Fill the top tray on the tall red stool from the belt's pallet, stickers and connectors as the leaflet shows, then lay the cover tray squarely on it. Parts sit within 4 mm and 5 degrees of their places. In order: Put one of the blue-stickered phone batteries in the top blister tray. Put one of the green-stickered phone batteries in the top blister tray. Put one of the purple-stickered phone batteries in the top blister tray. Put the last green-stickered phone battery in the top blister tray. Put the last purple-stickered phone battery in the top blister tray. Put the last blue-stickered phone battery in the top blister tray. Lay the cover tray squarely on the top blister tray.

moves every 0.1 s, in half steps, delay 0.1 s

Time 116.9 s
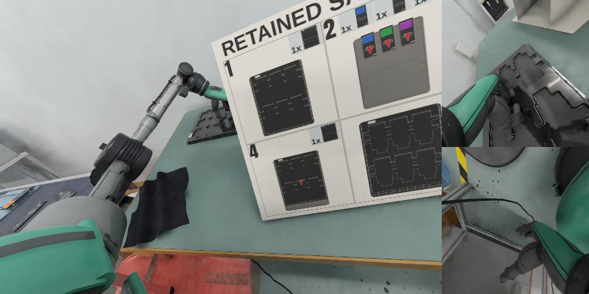C537 R546668216528490596492599513096t515488623i521606624m504606625r487607622l472604602e514579122 L484567376500600500401500515008t517469606i518435608m506456567r491460559l479461553e422539313 E542516

L500470502
L500458500
L500456500m500499498r499499499l500499499
L500464500
L500476502
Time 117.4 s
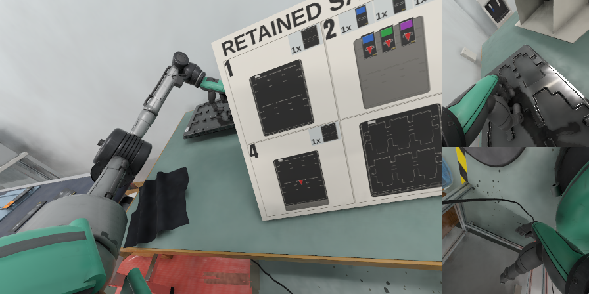C537 R546668216528490596492599513096t515488623i521606624m504606625r487607622l472604602e514579122 L484558376500600501401500515009t517469606i518436608m506455563r490459557l479459551e424536313 E542516

Lr500499499l500499500
L500496502
hold
hold
hold
L485492487
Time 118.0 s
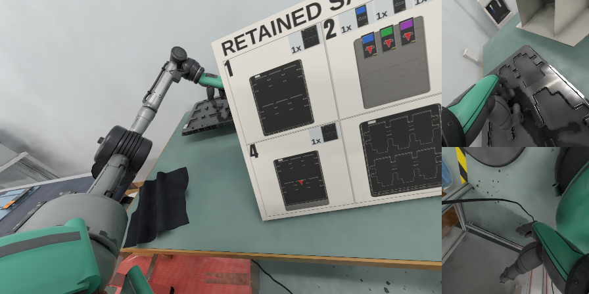C537 R546668216528490596492599513096t515488623i521606624m504606625r487607622l472604602e514579122 L484556377500600501401500515009t517469606i518436608m506455563r490458556l478458551e425535314 E542516

L470480474498498500500
L453468460e442490474
L446462450500496500500
L436456441500494498500
L430452437498494498500
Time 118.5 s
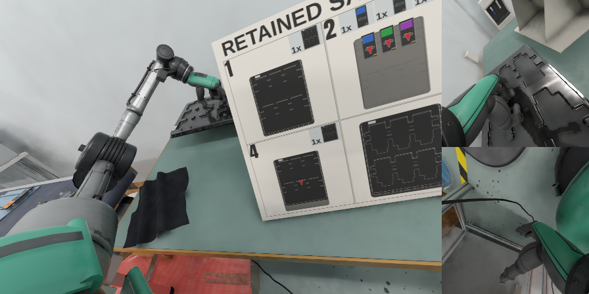C537 R546668216528490596492599513096t515488623i521606624m504606625r487607622l472604602e514579122 L475550370500600501401499513009t517469606i518436608m506455563r490458556l478458551e414534310 E542516

L425454432498494500500
L425458428498494500500
L423464426498494500500
L423470426498494500500
L423478426498494500500
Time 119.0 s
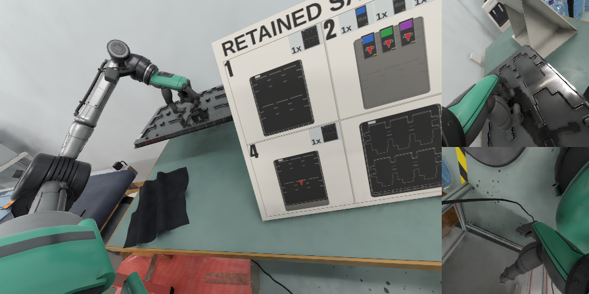C537 R546668216528490596492599513096t515488623i521606624m504606625r487607622l472604602e514579122 L455539353500600501400500508009t517469606i518436608m506455563r490458556l478458551e393529295 E542516

L427484428498494498500e450480414
L436486437e463486425
L450490450498498500500
L463494463
L474496476498498500500
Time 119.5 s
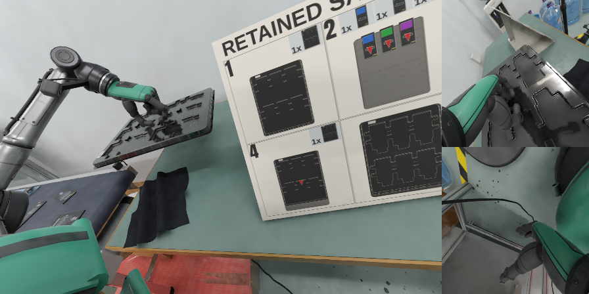C537 R546668216528490596492599513096t515488623i521606624m504606625r487607622l472604602e514579122 L437535337500600501400500503009t517469606i518436608m506455563r490458556l478458551e379523275 E542516

L485498489
hold
L498500500
hold
hold
hold
